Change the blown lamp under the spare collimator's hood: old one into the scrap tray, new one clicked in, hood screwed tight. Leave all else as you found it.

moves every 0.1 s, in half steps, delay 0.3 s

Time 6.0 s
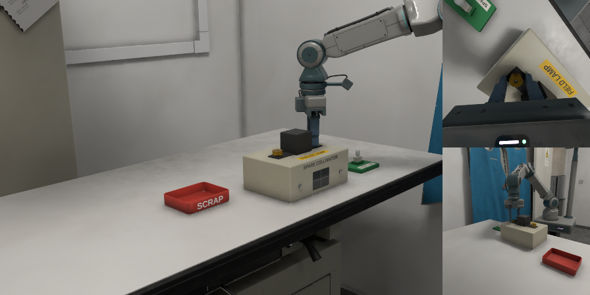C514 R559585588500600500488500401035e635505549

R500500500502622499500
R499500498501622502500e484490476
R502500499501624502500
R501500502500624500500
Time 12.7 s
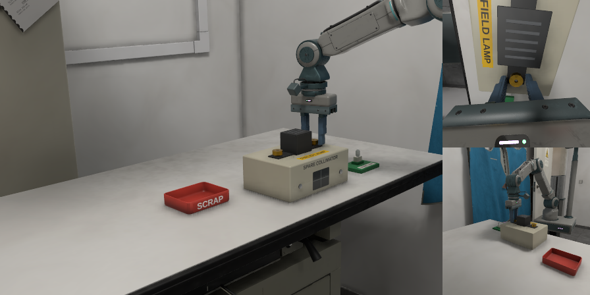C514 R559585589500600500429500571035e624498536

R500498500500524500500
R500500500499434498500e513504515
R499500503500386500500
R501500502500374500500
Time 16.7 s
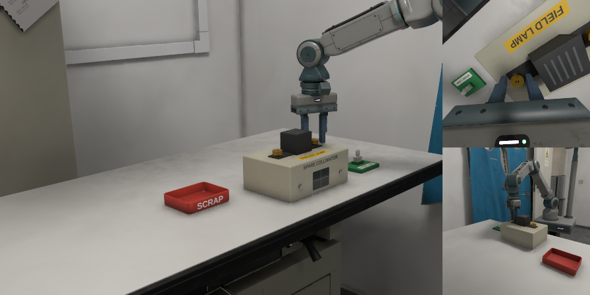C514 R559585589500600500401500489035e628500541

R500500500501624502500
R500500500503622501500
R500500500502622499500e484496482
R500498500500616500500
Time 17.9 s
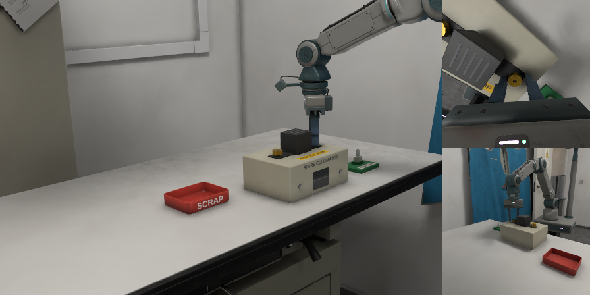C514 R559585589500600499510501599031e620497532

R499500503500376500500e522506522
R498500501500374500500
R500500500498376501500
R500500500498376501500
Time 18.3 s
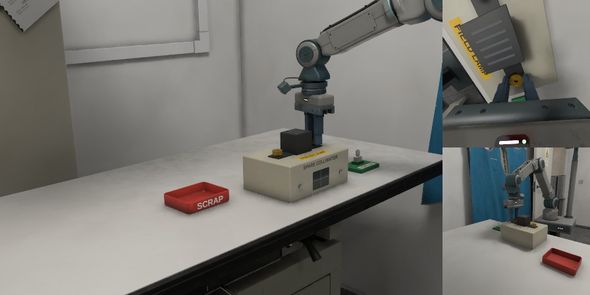C514 R559585589500600500446500584025e622498534

R502500499498376501500e521510527
R502500499499376498500
R502500499499378498500
R504500499499378498500e522512529
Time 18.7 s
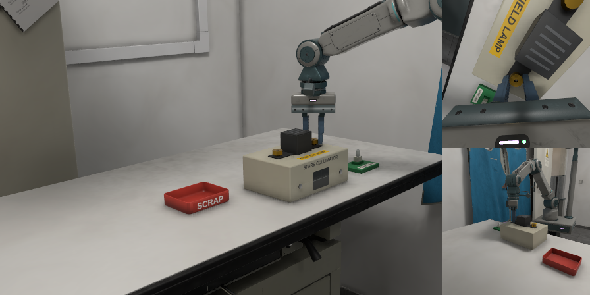C514 R559585589500600500401500510025e626499538

R504500499499376498500
R504500501499376498500
R506500500499376498500
R506500500499376498500e520520529
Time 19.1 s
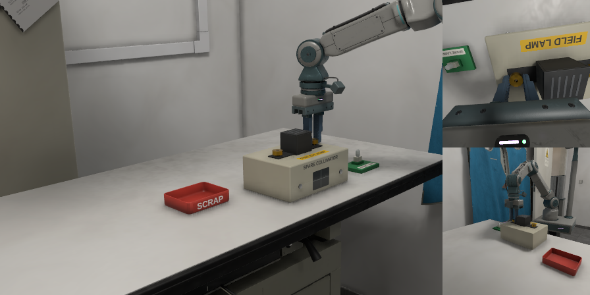C514 R558585589499600500430500429025e631501544

R507498502501378496500
R505498503501378497500
R505498503501376497500e521526531
R506498504499376498500
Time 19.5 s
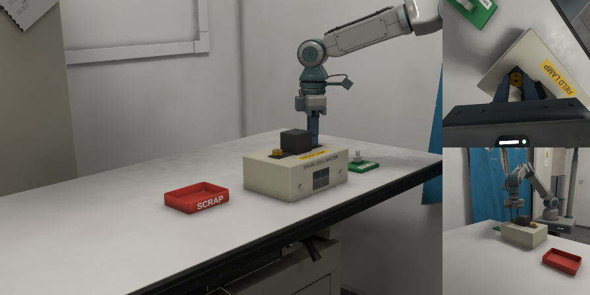C514 R558585588499600500512500401025e635504549

R504498505499378498500
R504498505501378497500
R504498505502394499500e515526527
R502498508502476499500
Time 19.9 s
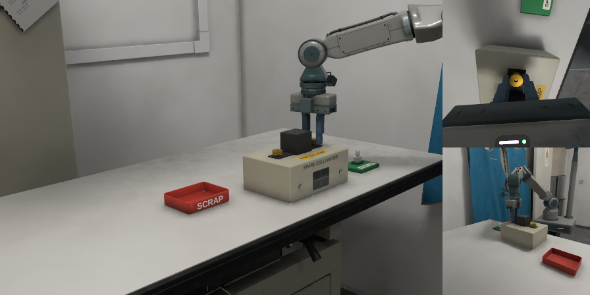C514 R559585588500600500585500447025e639510555

R502498508502566499510
R502498506502614499500
R502498506502626499500e482472472
R500500500500626500500
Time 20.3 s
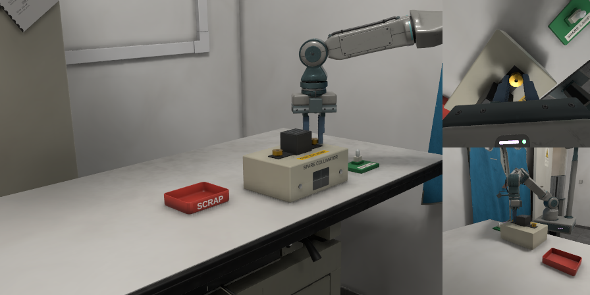C514 R559585588500600499599500487025e642514560

R499502498500624500500
R497500497501622502500
R497500497503622501500e480480471
R500500500500622500500
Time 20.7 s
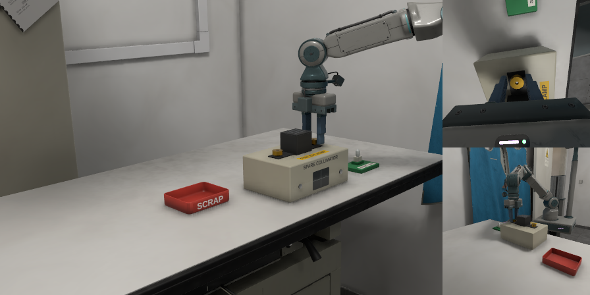C514 R560584589500600500552500415035e638508554

R500500500500622500500
R500498500500624500500
R501500497500624500500e482486476
R501500502500624500500
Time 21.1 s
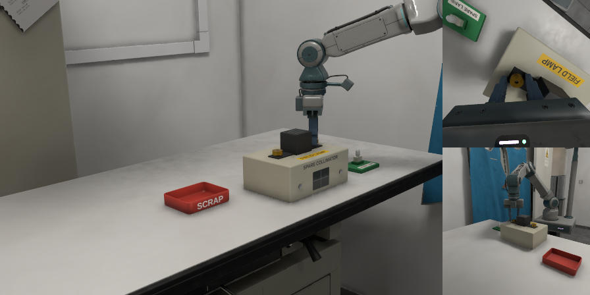C514 R559585589500600500467500406035e634504548

R501500502500622500500
R500498500502622499500
R502500499502624499500e484490478
R502500499503624501500
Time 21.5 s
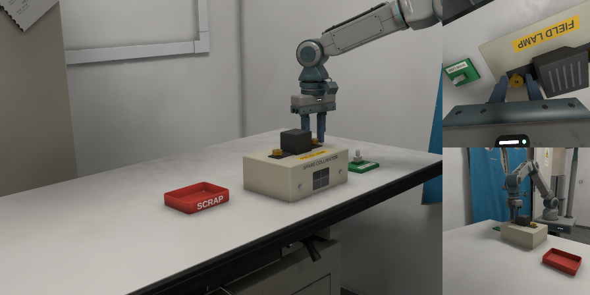C514 R559585589500600499405500467035e629501542

R501500502501624502500
R500498500500622500500
R500500500500622500500
R500500500502624499500e484496482
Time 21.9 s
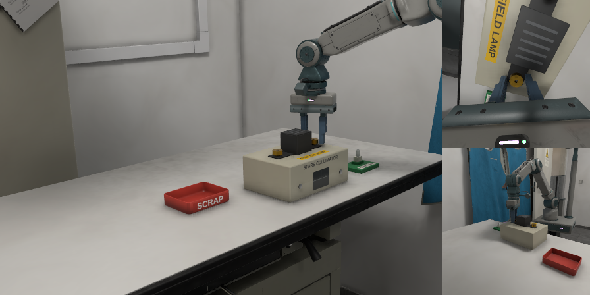C514 R559584589500600500415500553035e625499537

R500500500502608499480
R501500502500524500500
R501500502501432502500
R501500502500386500500
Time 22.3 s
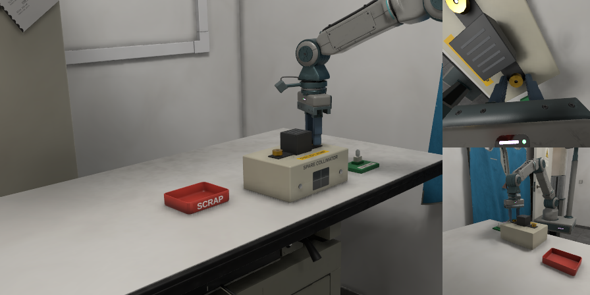C514 R559584588500600500488500599035e621497533

R501500502500376500500
R500500500500376500500e523508524
R500500500500376500500
R500500500497376499500
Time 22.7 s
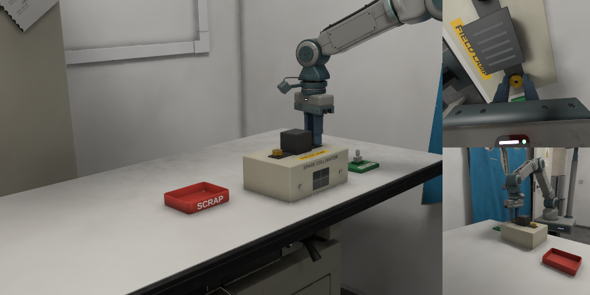C514 R559584588500600500446500584024e622498534

R500500500499376498500
R500500500499376498500e521510527
R500500500499378498500
R503500501497378499500
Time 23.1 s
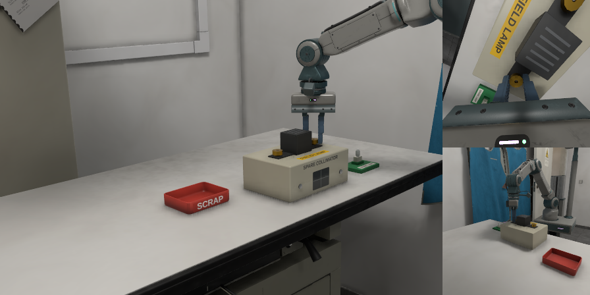C514 R559584589500600500400500510024e626499538

R503500501499376498500
R503500501499376498500e519516527
R503500501499376498500
R503500501499378498500
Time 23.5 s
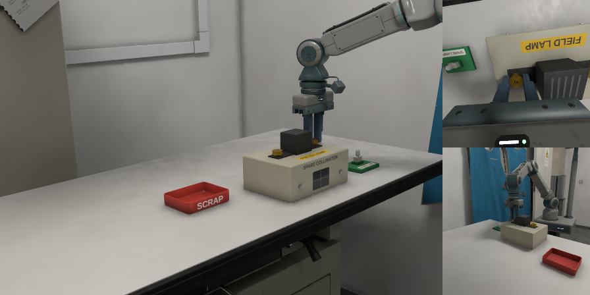C514 R559584588500600500430500429024e631501544

R501500502500378500500e520522529
R501500502500376500500
R501500502500376500500
R501498502500378500500e518526530
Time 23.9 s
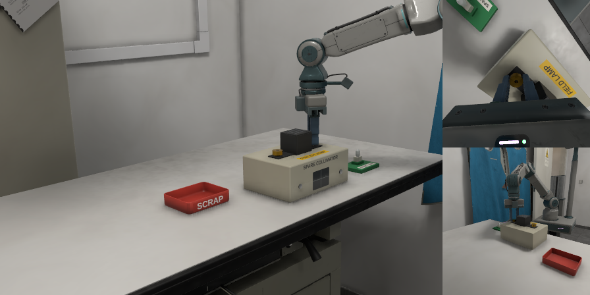C514 R559584588500600500512500401024e635505549

R501498502499378498500
R501498502499376498500
R501498502500384500500e516528529
R501498502500426500500
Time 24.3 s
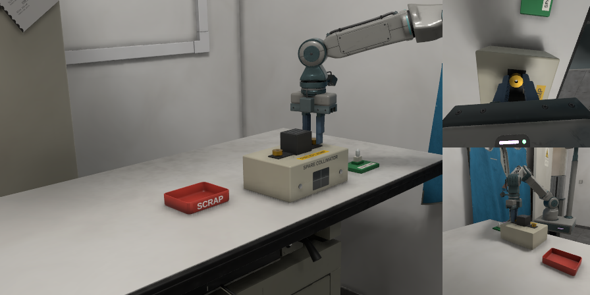C514 R559584588500600500585500447024e639510555

R501498502500472500500
hold
hold
R500500500500500500500
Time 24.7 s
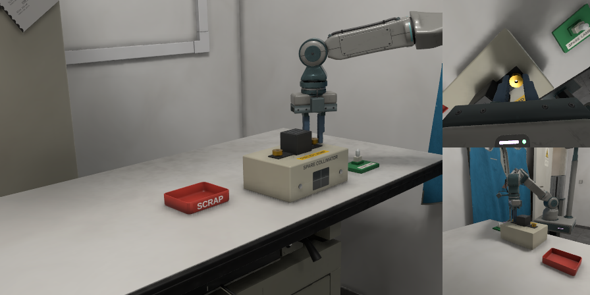C514 R559584588500600500599500510024e642515560

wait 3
R501500502502552499511
R501500502502602499500
R501500502500624500500e485472473
R500498500501624502500
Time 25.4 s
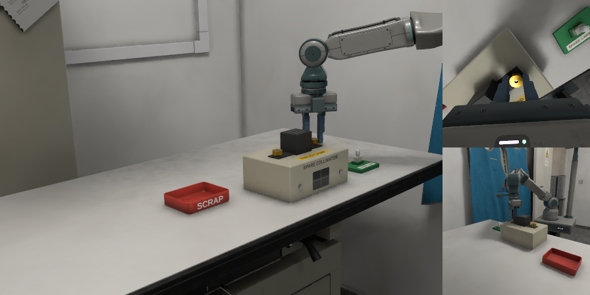C514 R559584588500600500599500511024e642515561

R500500500501622502500
R499500498500622500500e482476472
R499500498500624500500
R500500500500624500500
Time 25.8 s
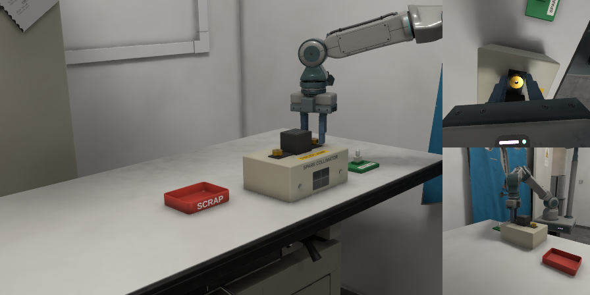C514 R559584589500600500577500437035e639509555

R502498499500624500500e481482473
R500500500500624500500
R500500500502622499500
R499500498502622499500e482486476
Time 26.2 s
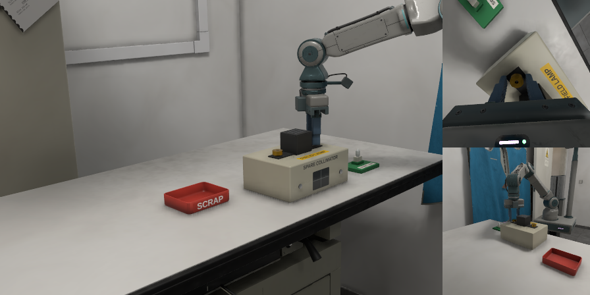C514 R559584588500600500499500400035e635504549

R500498500501622502500
R501500502501624502500
R500500500500624500500
R499500498500624500500
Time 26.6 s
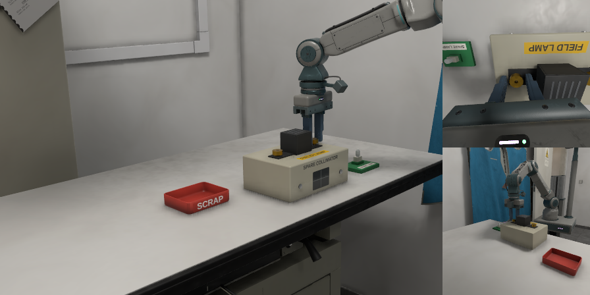C514 R559584588500600500422500438035e630501543

R500500500500622500500e483494480
R500498500502622499500
R503500501502622499500
R500500500502624499500
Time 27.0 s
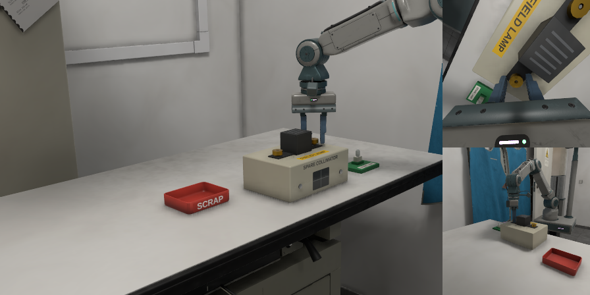C514 R559584588500600500403500523035e626499538

R500500500501624502500e486496482
R500500500501606502480
R502500499500524500500
R500500500500434500500
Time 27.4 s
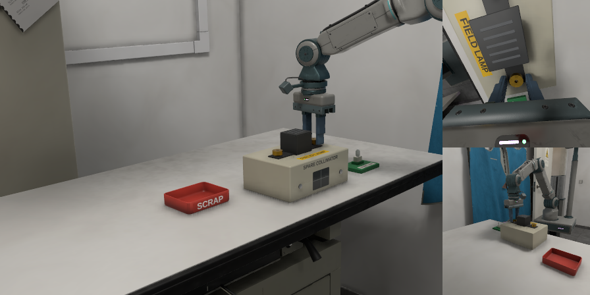C514 R559584588500600500457500590035e622498534

R500500500500386500500
R503500501500376500500e523506524
R500500500499376498500
R500500500499378498500
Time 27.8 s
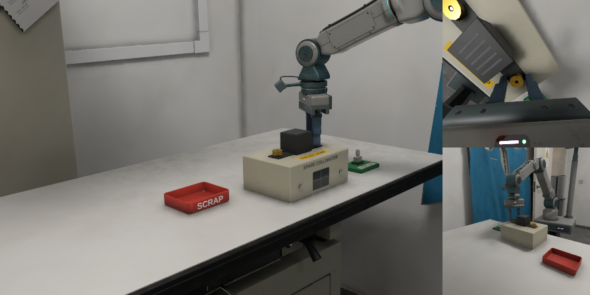C514 R559584588500600500476500597035e621497533

R500500500499378498500
R501500497497376499500e521508527
R501500497497376499500
R501500497497376499500
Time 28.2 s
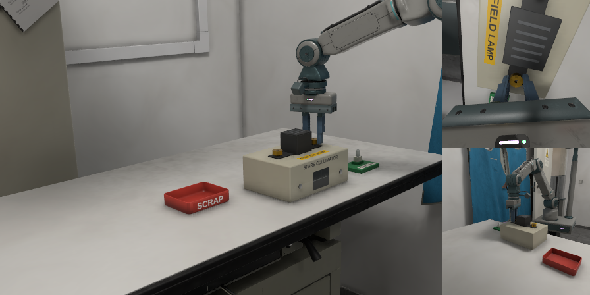C514 R559584589500600500409500542024e625499537

R502500499499376498500
R502500499499378498500e522516529
R502500499499378498500
R502500499499376498500
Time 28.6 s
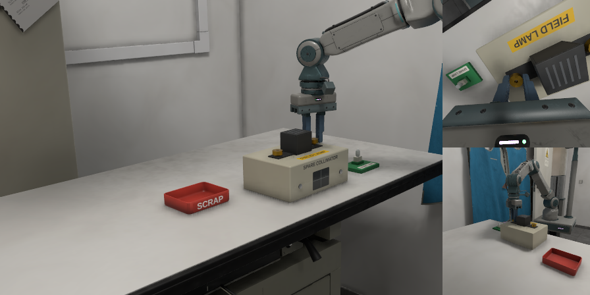C514 R559584589500600500410500456024e630500542

R502500499499376498500
R502498499499378498500e520522529
R502498499499378498500
R502496499499376498500
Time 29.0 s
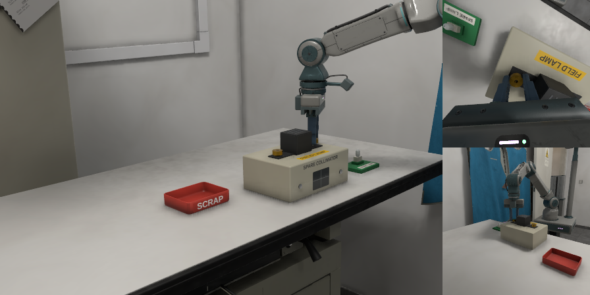C514 R559584588499600500478500402024e634503547

R502494499500376500500e518524530
R503494501500376500500
R501492502500378500500
R500496500499386498500e513530527
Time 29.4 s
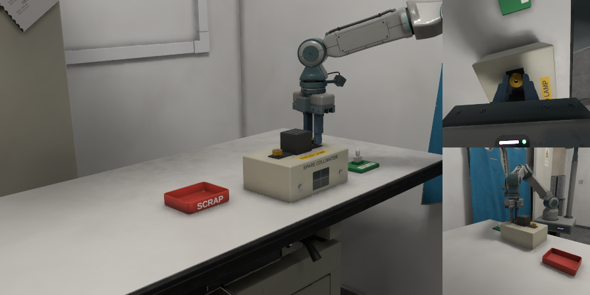C514 R559584588500600500563500422024e638508553

R500498500499426498500
R500500500500472500500
hold
hold
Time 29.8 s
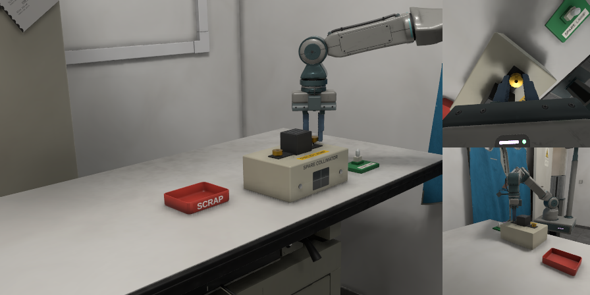C514 R559583588500600500600500498024e641513559

R500482500500500500500
R505468496
R524478475
R541500453
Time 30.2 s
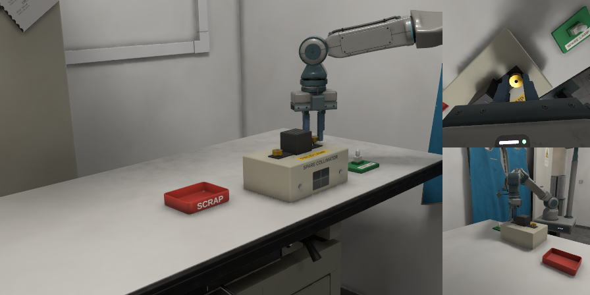C514 R559583588500600500599500510024e642515560

R541516453
R529522465
R513530483
R506528494
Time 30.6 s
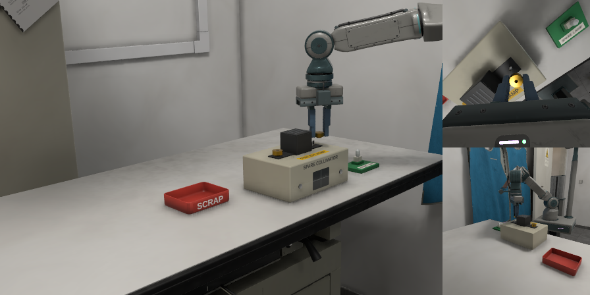C514 R564580584500600500599500510024e647510557

R502520499
hold
hold
R500500500500500500511
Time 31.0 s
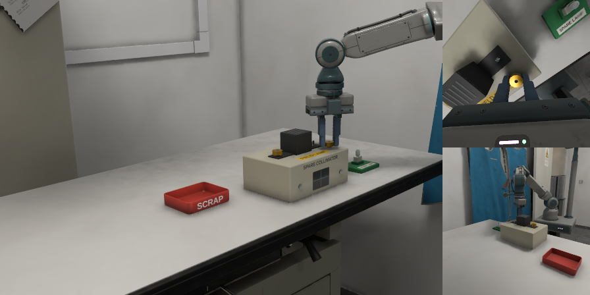C514 R567585579500600500599500510024e650508556

hold
hold
hold
hold
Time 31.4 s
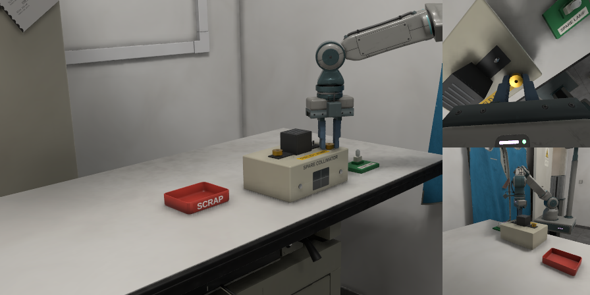C514 R567586579500600500599500510029e650508556

hold
R498484501500520500500
R498466501500544500500e496482482
R492444496500570500500e488470468
R487434494500590500500e479462456
R479428492502600499500e471460451
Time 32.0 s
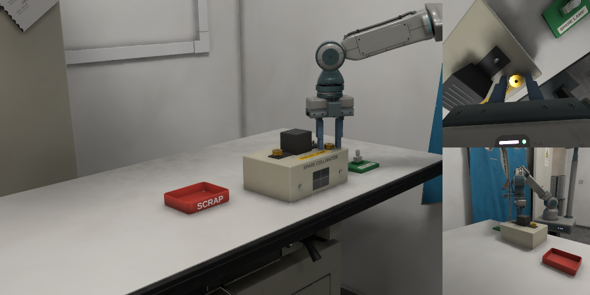C514 R567585579500600500600500505035e650508555

R473432490502602499500e466466454
R466444486501604502500e460476461
R456458483501604502500e453484467
R447470479500604500500e445494474
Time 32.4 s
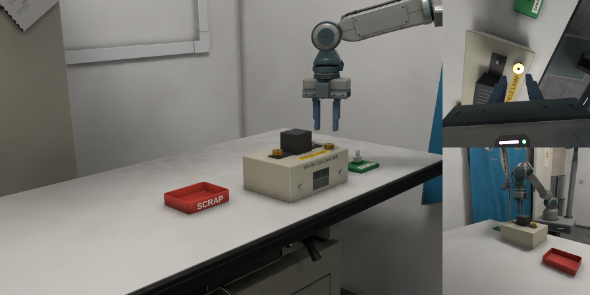C514 R565572578500600500585500448035e646500547

R439480476500604500500e441500479
R434492473500604500500e439508482
R432500474501604502500e438512484
R436512477501604502500e443514485
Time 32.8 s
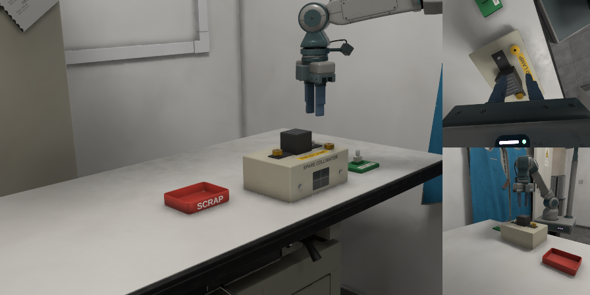C514 R556562575500600500526500404035e636497540

R444520478503604501500e447512486
R454532481500604500500
R463542485501604502500
R473552490501602502500
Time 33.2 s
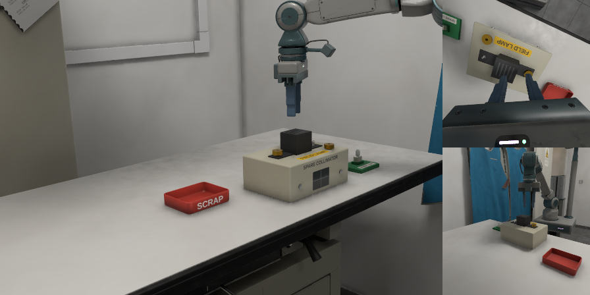C514 R542562569500600500453500412035e624499537

R482554491501596502500
R490548495500576500500
R496536499500552500500
R499520498500528500500
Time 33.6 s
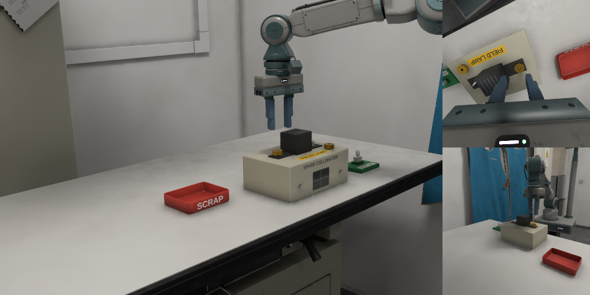C514 R534570566500600500405500468035e615501534

hold
R500500500
hold
R501502502
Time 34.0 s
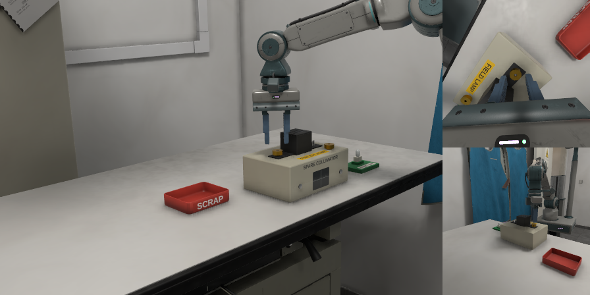C514 R532578565501600500400501509035e612502532

R500512500
R502526499
R502532499e501506510
R502528499e501506510
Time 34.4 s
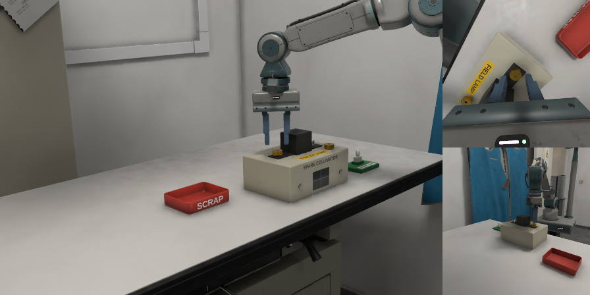C514 R532579565500600500400500509035e612502532

R500516500501500502500
hold
R500500500
hold
